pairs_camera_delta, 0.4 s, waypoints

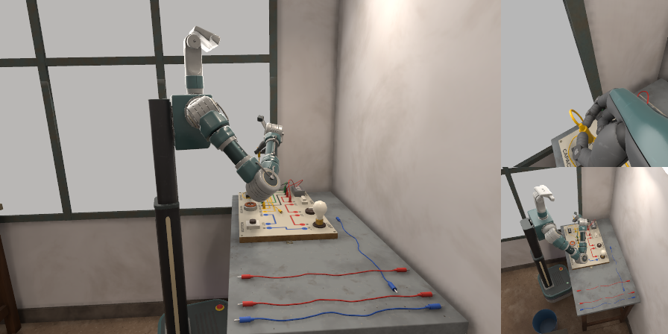R 38 -63 1446, -61 57 55, 62 -9 78, 1, tips 19 35 106, 19 58 108, 6 45 62, -10 43 56, -22 42 50. Base. Camera 1323, -2 -98 -22

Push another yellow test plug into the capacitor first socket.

position x=-19 y=+119 z=+104 rotation rx=+2.8 ry=+8.0 rz=-3.1 grip=-1 thumb thumb_x=+2 thumb_y=+20 thumb_z=-13 index index_x=+4 index_y=-18 index_z=-13 middle middle_x=+0 middle_y=+0 middle_z=+1 ring ring_x=+0 ring_y=+1 ring_z=+0 little little_x=+1 little_y=+0 little_z=+0 | base forward=+0 left=+0 turn_left=+0.0
